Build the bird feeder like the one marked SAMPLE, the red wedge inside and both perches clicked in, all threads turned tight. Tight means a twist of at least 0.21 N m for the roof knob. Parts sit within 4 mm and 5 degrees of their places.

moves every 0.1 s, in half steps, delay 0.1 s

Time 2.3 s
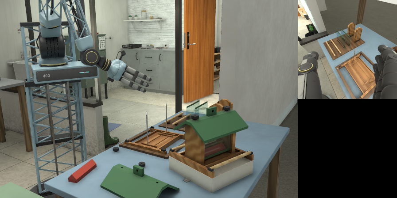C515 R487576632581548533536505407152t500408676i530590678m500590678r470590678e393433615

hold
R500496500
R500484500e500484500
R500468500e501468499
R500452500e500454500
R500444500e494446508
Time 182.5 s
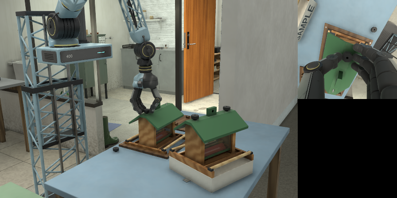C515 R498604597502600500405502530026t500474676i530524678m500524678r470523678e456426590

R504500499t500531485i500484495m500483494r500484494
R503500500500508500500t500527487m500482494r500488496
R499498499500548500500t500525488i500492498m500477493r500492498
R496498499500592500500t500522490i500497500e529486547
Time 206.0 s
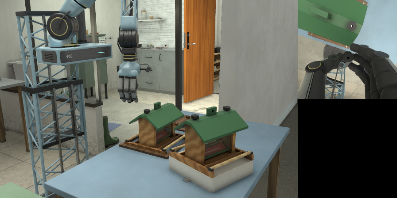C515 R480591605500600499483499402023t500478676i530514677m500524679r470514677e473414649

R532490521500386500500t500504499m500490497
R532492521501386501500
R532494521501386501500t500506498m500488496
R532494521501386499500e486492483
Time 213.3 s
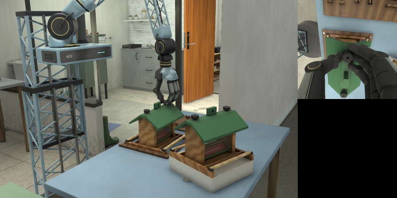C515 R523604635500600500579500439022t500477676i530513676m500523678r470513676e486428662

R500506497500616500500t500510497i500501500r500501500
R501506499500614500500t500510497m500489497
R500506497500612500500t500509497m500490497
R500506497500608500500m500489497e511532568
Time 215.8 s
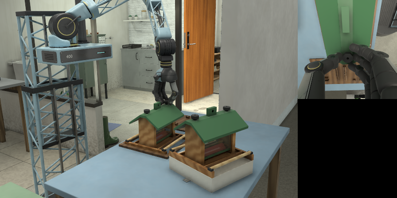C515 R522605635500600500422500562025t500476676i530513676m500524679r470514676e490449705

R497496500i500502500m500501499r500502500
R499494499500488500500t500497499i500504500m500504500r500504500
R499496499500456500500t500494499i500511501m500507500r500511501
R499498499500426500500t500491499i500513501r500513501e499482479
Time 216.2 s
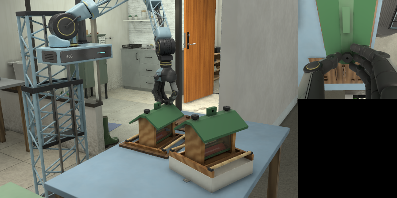C515 R522605635500600500415500553032t500472676i530518676m500528678r470519677e489448704

R500498497500410500500t500494500i500511501m500503500
R500500500500408500500t500498500i500506501r500506501
R500500500500408500500m500499500e499476467
R499500499500408500500
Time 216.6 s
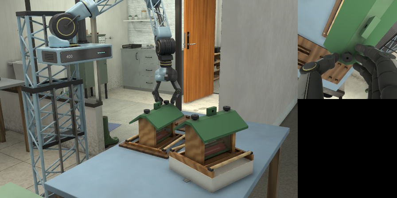C515 R522605635500600500400500500041t500467675i530529678m500531678r470529678e489444699

R500498497500408500500e500478466
R501498499500408500500
R499500499500406500500
R500500497500404500500e496476453
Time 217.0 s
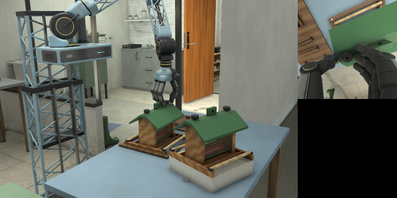C515 R522604634500600499425500434039t500467675i530529678m500530678r470529678e489438690

R499500499500402500500i500501500
R500500500500402500500
R500500500500400500500e496476448
R501500499501398501500
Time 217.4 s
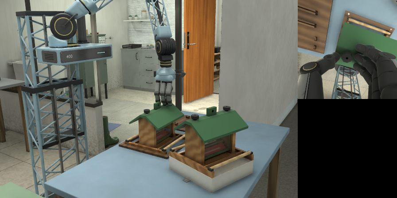C515 R523604634500600499476499403039t500467675i530529678m500530678r470529678e488435683

R501498499501394501500r500502500
R501500499501388501500r500503500
R500500500501384499500r500501500e493480436
R499500501501380499500
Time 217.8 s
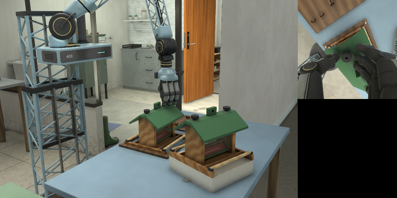C515 R523604634500600500558500418039t500467675i530530678m500530678r470530678e487430668

R499500501500378500500
R501498499500376500500
R500498500500376500500
R500500500501376501500
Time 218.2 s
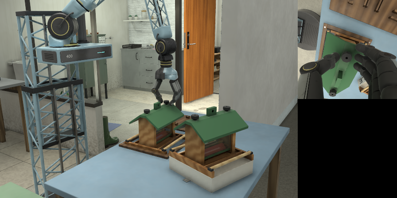C515 R523604635501600500598499480039t500467675i530530678m500530678r470530678e485427659

R499500501501376501500
R500500500500376500500
R499500501500376500500
R499500501500376500500
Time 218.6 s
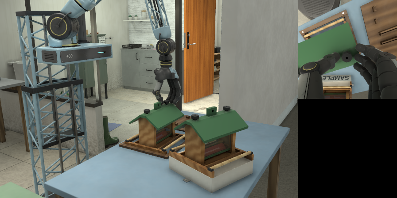C515 R523604635501600500578499562039t500467675i530530678m500530678r470530678e484426647

R500500500500376500500e490500456
R499500499500376500500
R497498500500376500500
R497498500500376500500
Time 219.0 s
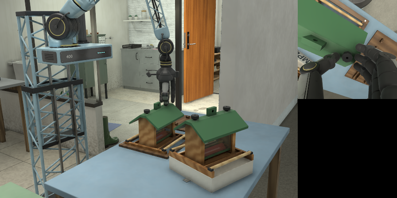C515 R523604635501600500492500600039t500467675i530530678m500530678r470530678e481426636

R499500499500376500500
R499502499500376500500e490508445
R499500499500376500500
R499500499501376501500e489510441
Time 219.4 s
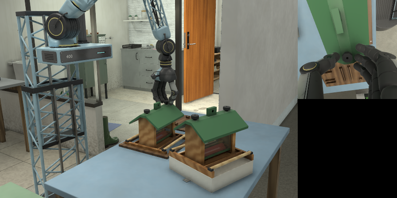C515 R523604635502600500426501567039t500467675i530530678m500530678r470530678e479427628

R499500499501376501500
R500500500500406500500
R500500500500452500500
hold
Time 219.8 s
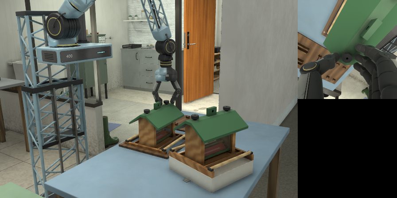C515 R523604635501600500400501498039t500467675i530530678m500530678r470530678e477429616

R500500500
hold
hold
Rm500499500
Rt500503500i500497500m500496500r500496500
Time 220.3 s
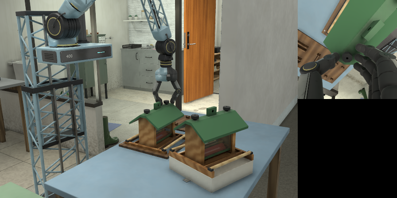C515 R523604635501600501400501498039t500467675i530530678m500530678r470530678e477429615

R499498501t500507500i500493500m500492500r500493500
Rt500510500i500490500m500494500r500490500
Rt500509500i500495500m500494500r500495500
R501502499t500504500i500495500m500495500r500495500
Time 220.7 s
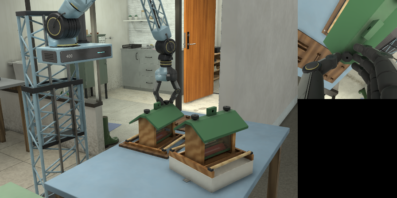C515 R523603635501600501400501498026t500474676i530522678m500524678r470522678e477429615

R503502500t500505498i500498499m500496499r500498499
R503500500t500516493i500492497m500490496r500492497
R503500500500508500500t500526488i500488495m500484494r500488495
R501500499500546500500t500524489
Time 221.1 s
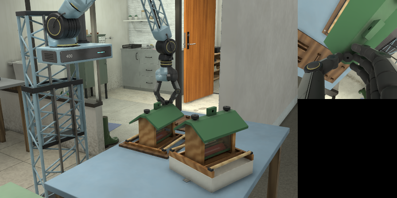C515 R524603635501600501400501498023t500478675i530517676m500524679r470517676e477429615

R500500497499590499500i500492498m500480494r500492498
R497498497499616499500t500519492i500497500m500478493
R499498499499622499500t500517493m500478493r500499500
R499500499500622497500t500516494i500501501m500480494r500501501
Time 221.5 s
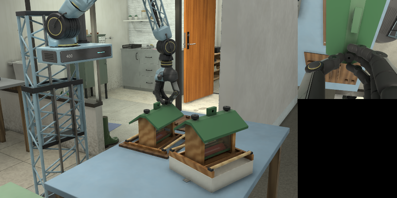C515 R524604635501600501417500555022t500481674i530508674m500526679r470507673e479428622

R499498499499622499500t500513495i500502501m500483495r500503501
R499498499500622500500t500511496i500503501e511492559
R499500501500620500500t500509497i500504501m500485496r500503501
R499500501499620499500t500508497r500503501
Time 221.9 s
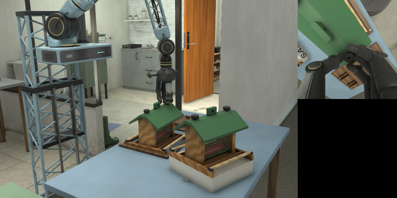C515 R523604634501600501487499599022t500480675i530510675m500526679r470509674e481426632

R499500501497620500500t500508497i500503501m500484495r500503501
R501500501499620501500t500508497m500484496
R501500501500620500500m500485496
R500500500499620499500t500510497
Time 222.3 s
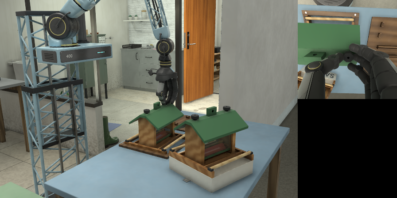C515 R523604635501600501565499576023t500478675i530513675m500524679r470512675e483426642

R499500501500620500500
R500500503500622500500
R500502503500622500500e509508564
R500500503499620501500
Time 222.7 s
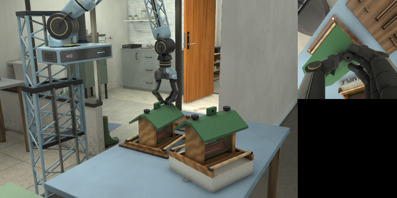C515 R522604635501600500600499491023t500478675i530513676m500524679r470512675e484426654

R501500501499620501500
R501502501500620500500
R501502501500620500500t500510497r500500501
R503502500500616500500t500509497
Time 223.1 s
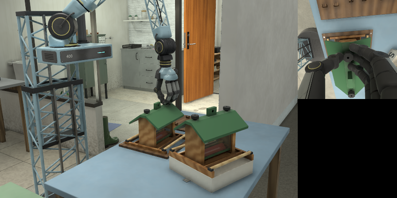C515 R522604635501600500560500420023t500478676i530513676m500524679r470513676e486429667

R503502500500612500500r500500501e509524572
R503502500500608500500t500508497i500501501m500487496r500501500
R503502500499606501500
R503502500499602501500t500507498m500488497
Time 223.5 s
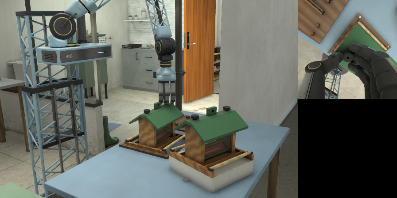C515 R522604635500600500497500400023t500478676i530514676m500524679r470513676e488432677

R501502499500598500500
R501502499500596500500e505526548
R501502499500596500500m500487496
R501502499500596500500
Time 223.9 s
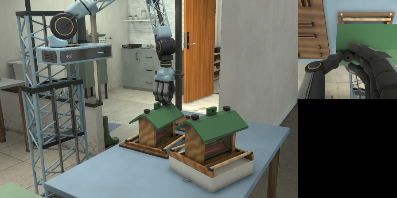C515 R523604635500600500428500431023t500478676i530514676m500524679r470514676e489439691

R500502497500596500500t500506498i500501500m500489497r500501501e504528544
R500502497500594500500t500505498
R500502497499592501500
R500502497500592500500r500501500e503526534
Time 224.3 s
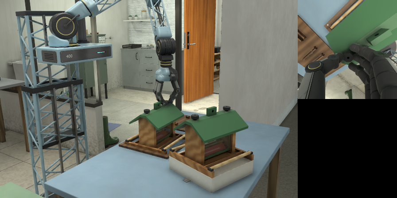C515 R523604635500600500402500482023t500478676i530515677m500524679r470515677e489443697

R499502496500592500500m500488496
R499502496500594500500
R499502496500594500500t500506498m500487496r500499500e501526530
R499502496500592500500t500508498i500499500
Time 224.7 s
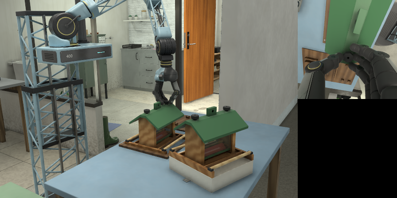C515 R523605635500600500411500545023t500478676i530515677m500524679r470515677e490447703

R499502499500566500500
R499502499500532500500
Rt500507498m500488497
Rt500505498i500501500m500489497
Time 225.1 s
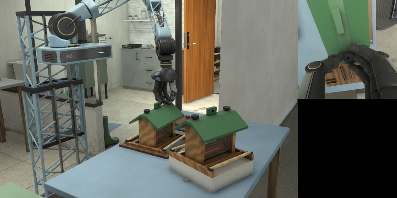C515 R523605634500600500434500575023t500478676i530514677m500524679r470514677e490450706

Rt500504499r500501500
Rt500503499m500493498
Rt500501500i500499500m500498500r500501500
R497502500t500499500i500499500m500501500
R496502501i500501500
R494502503t500499500m500501500r500501500
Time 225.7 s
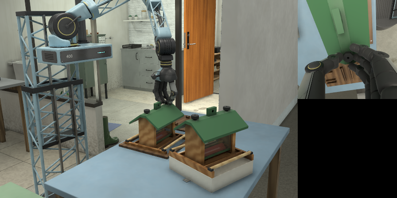C515 R522605634500600500434500575026t500476676i530514677m500526679r470515677e489450706

Rt500499500i500502500m500501500r500502500
R497500503500490500500t500497500i500504500m500504500r500504500
R497500500500458500500t500493499i500510500m500506499r500511500e500494494
R499500499500428500500t500491499i500512501r500512501
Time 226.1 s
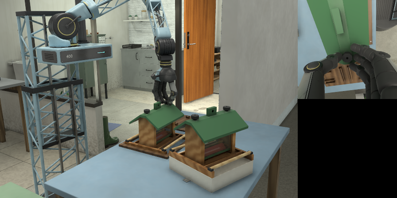C515 R522605635500600500426500567033t500472676i530519677m500529679r470519677e489450706

R499500499500412500500i500510501m500502499r500510501
R500498500500408500500t500498500i500506501
R499498499500408500500m500499500e499480473
R500500500500408500500
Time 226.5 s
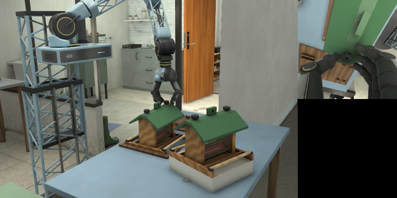C515 R522605635500600500402500519041t500467676i530529678m500531678r470529678e489446702

R500500500500408500500
R500500497500406500500
R500498497500406500500e499478465
R500500497500404500500
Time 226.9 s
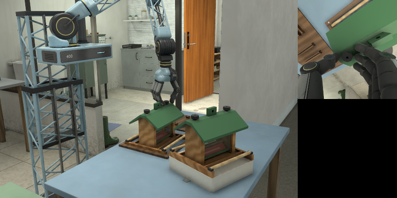C515 R522605635500600500410500456039t500468676i530528678m500530678r470529678e489442695

R500500500500404500500i500502501
R501500499500404500500
R499498499500402500500e496476453
R500498500500402500500
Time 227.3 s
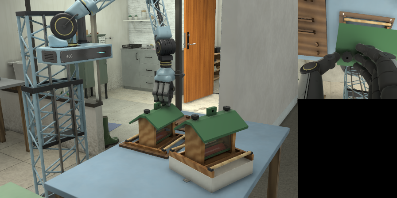C515 R522605634500600500457500410039t500468676i530530678m500530678r470529678e489437687

R500500500500400500500
R501500499500396500500
R500500497500392500500e495480443
R500500500501388501500r500501500
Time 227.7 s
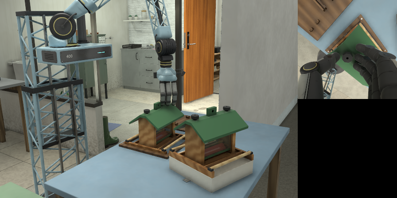C515 R523605634501600499536499407039t500468676i530530678m500530678r470529678e487431673

R499498501501384501500
R501498501500382500500
R500500500500380500500
R500500500500380500500
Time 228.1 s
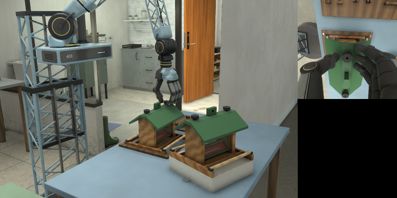C515 R523604635501600499588499453039t500468676i530530678m500530678r470530678e486429664

R500500500501380501500
R500500500501380501500e492492446
R499498501501380501500
R499498501500380500500
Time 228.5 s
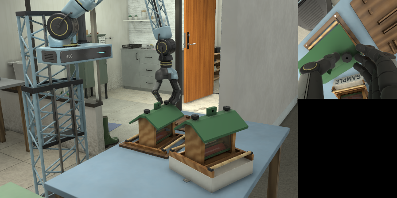C515 R523604635501600500594499535039t500468676i530530678m500530678r470530678e485427653

R500500500500380500500
R499500499500380500500e493498453
R500500500500382500500
R499500501501382501500
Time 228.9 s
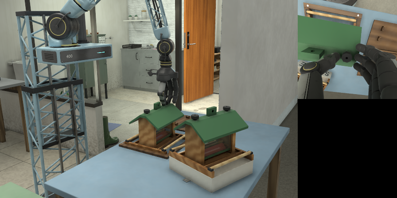C515 R523604635501600500536500593039t500468676i530530678m500530678r470530678e483426643

R497500500501380501500e489502452
R499500499500380500500
R499500499501380499500
R497500500500380500500
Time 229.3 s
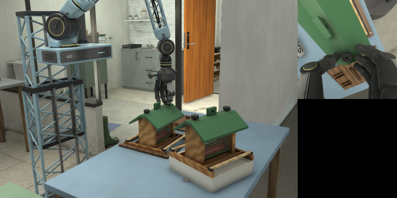C515 R523604635501600500455501589039t500468676i530530678m500530678r470530678e481426634

R497500497500380500500
R500500500500380500500e489510443
R500500500500382500500
R499500499500414500500
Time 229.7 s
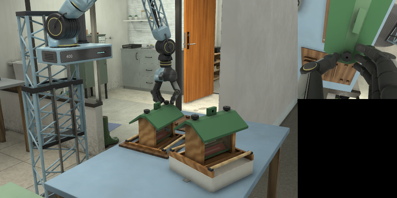C515 R523604635501600500403501526039t500468676i530530678m500530678r470530678e479428623

R499500499500460500500
hold
hold
hold
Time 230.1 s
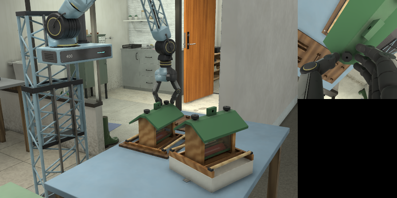C515 R523604635501600500400501498039t500468676i530530678m500530678r470530678e477429617

hold
R500498500500498500500i500498499m500498499
R500498497500496500500t500504500i500495499m500495499r500496500
R500498497t500507500i500492500m500492500r500493500
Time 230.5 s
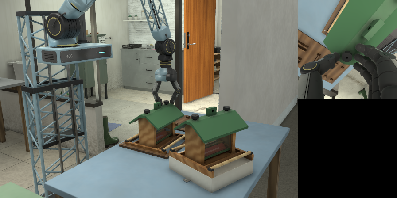C515 R523604635501600500400501497038t500468676i530529678m500529678r470530678e477429617

Rt500510500i500490500m500490500r500490500
R501500501t500503499i500499500m500499500r500499500
R503502500t500513496i500494498m500494498r500494498
R503502500t500524490i500489496m500488495r500489496
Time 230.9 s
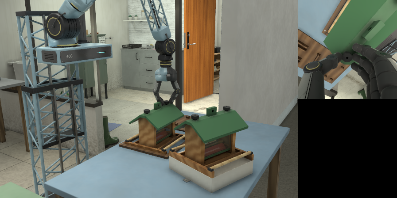C515 R523604635501600500400501496026t500474676i530522678m500523678r470523678e477429616

R503500500500508500500t500530486i500485494m500482493r500485494
R501500499500546500500t500527487r500489496e506494523
R499498499501590499500t500525489i500493498m500477493r500492498
R497498497501616499500t500521490i500497500r500497500e512486558
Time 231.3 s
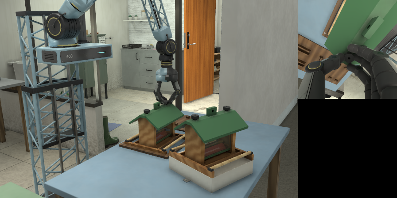C515 R524604635501600501403501525021t500482673i530507672m500527678r470508672e478429620

R496498496500622500500t500519492i500499501r500499501
R497498497500622500500t500516493i500501501m500480494r500502501
R496498499499622499500t500514495i500503502m500482496r500503502
R497498500499622499500t500511496i500504502m500483496r500504502
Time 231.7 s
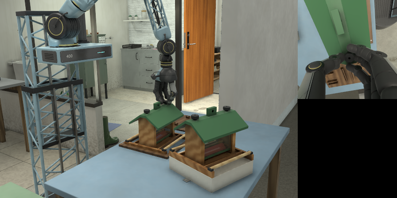C515 R523604634501600501455499589022t500482674i530507673m500527678r470508674e480426630

R499500501497622500500t500509497i500505502m500484496r500504502
R500500500500620500500t500508497m500485496r500504501
R500500500500620500500t500506497i500504501m500487496r500504501e510498558
R500500500500620500500t500505498i500503501m500488497r500504501
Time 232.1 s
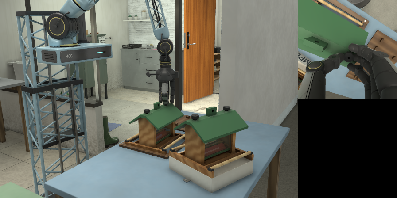C515 R523604634501600501526499596023t500480675i530512675m500526679r470512675e482426637

R499500501499620501500i500503501m500487497
R499500501497620500500t500508497i500500501m500484495r500500501
R500500500499620501500t500510497i500499500r500498500
R499500501500620500500t500511496m500484495
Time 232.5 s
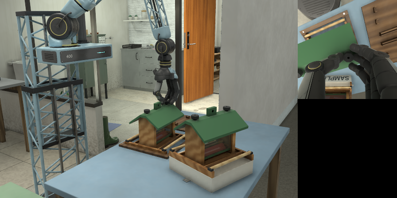C515 R522604635501600500589499545023t500479675i530514676m500525679r470515676e484426648

R500500500500620500500
R500500500500620500500t500510497m500485496
R501502501499620501500t500509497m500486496
R500502500499620501500r500501500e511518574
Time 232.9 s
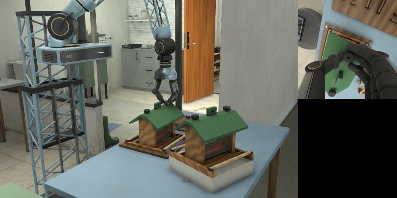C515 R522604635501600501593499463022t500479676i530513676m500524679r470513676e485427658

R500502500500620500500t500508497i500501500m500488497
R500502500500616500500e509522572
R500502500500612500500m500487496r500501500
R501502499499608501500
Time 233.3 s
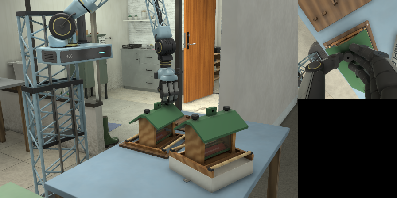C515 R522604635500600501536500407023t500478676i530514676m500524679r470514676e487430671

R501502499499604501500m500487496
R500502497500600500500
R501500499500598500500t500510497i500499500m500487496r500499500e504526552
R500502497500596500500m500486496
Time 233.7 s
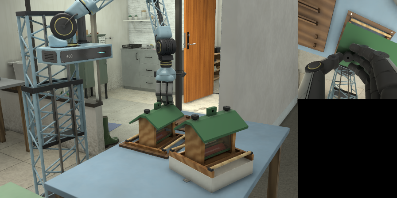C515 R523605635500600500465500406023t500478676i530514676m500524679r470514676e488435683

R501502499499596501500
R500502497500596500500e504528547
R500502497500596500500
R500502497500594500500
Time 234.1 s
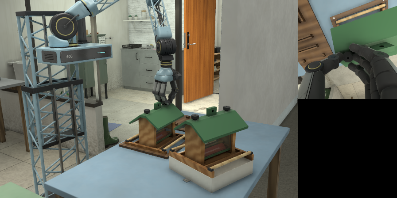C515 R523605635500600500415500448023t500478676i530513676m500524679r470513676e489441693

R500502497500592500500t500508497i500501500m500489496r500501500e504526535
R499502496500592500500t500507498m500489497
R497502497499592501500
R499502496500594500500m500487496e501524530
